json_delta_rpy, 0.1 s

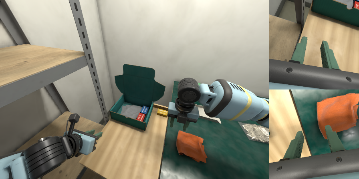R 460 -255 111, -4 -7 -100, -48 -87 8, 46. L 480 129 101, 65 -30 -70, -42 -91 0, 30. Base. Head -8 36. Camera 217 -12 526, 80 -11 -59, -14 -99 0

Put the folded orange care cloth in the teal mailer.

{"right": {"position": {"x": -3.9, "y": -5.1, "z": -6.6}}}
